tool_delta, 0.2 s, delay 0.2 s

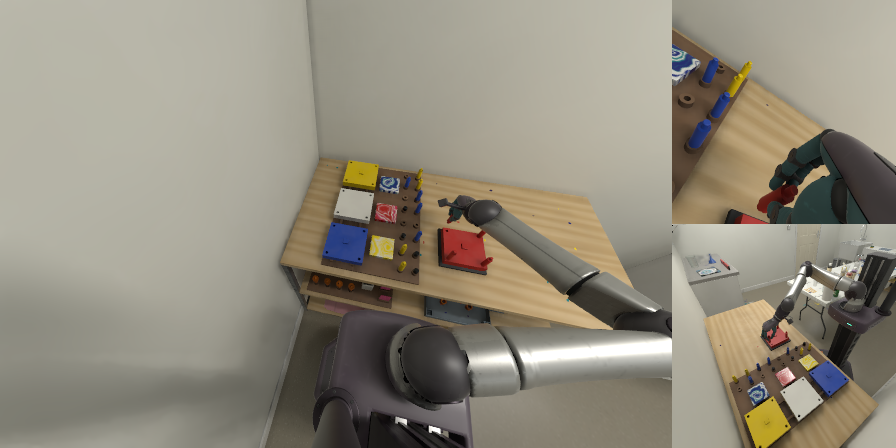R 438 685 488, 4 99 10, 36 -11 93, 10, tips 15 33 124, 23 57 125, 6 60 125, -10 43 56, -22 42 51. Base. Camera 800, 0 83 55, 100 0 0

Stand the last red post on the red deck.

R488482520500500501490t501510497i499495498m500495498r500500500l501499500
